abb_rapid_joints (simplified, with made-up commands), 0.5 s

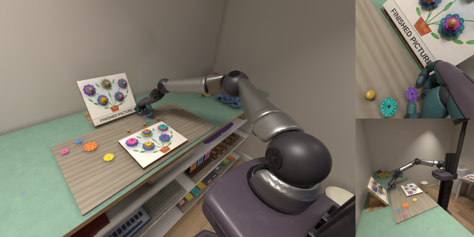R joints 25 85 65 56 -57 37 -23, 751 94 15, 0 0 -100, 75 66 0, 21, tips 17 21 106, 17 72 108, 6 43 74, -10 40 66, -22 39 59. Torso joints 743. Base. Camera -3 366 542, 69 -47 -56, -51 -86 9
MoveAbsJ [24.7,85.2,65.2,55.9,-57.3,37.2,-22.9], v10, fine, tool0;
g_MoveTo 21.5;
Set_thumb [16.7,21.3,106.5];
Set_index [16.8,72.4,107.5];
Set_middle [6.4,43.1,74.0];
Set_ring [-9.6,40.2,65.8];
Set_little [-21.5,39.4,59.3];
Set_torso [743.4];
Set_base [0.0,0.0,0.0];

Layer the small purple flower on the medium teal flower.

MoveAbsJ [24.6,85.7,64.9,55.7,-57.3,36.7,-23.1], v20, fine, tool0;
g_MoveTo 20.3;
Set_thumb [16.7,23.7,106.5];
Set_index [16.8,69.9,107.5];
Set_middle [6.4,43.6,73.5];
Set_ring [-9.6,40.2,65.7];
Set_little [-21.8,39.1,59.0];
Set_base [-0.1,-0.2,0.0];
